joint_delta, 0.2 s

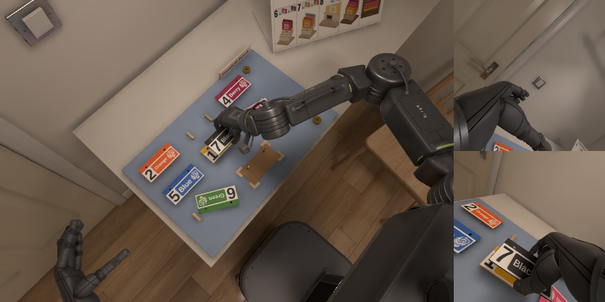R joints 76 39 -84 110 44 -72 78, 548 -76 82, 1 15 -99, 100 0 1, 33, tips 13 7 105, 12 68 105, 5 36 58, -8 34 51, -18 33 47. L joints 10 57 17 115 102 -43 63, 505 290 340, 25 -97 1, -97 -25 1, 81, tips 13 10 103, 18 -89 104, 3 -89 105, -11 -90 102, -24 -88 86. Torso joints 696. Camera 342 179 868, 20 -26 -94, -74 -67 3

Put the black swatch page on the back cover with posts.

R549572414666485476613485t500504500i500495500m501500501r500500500l500500500 L500501499500499500501500
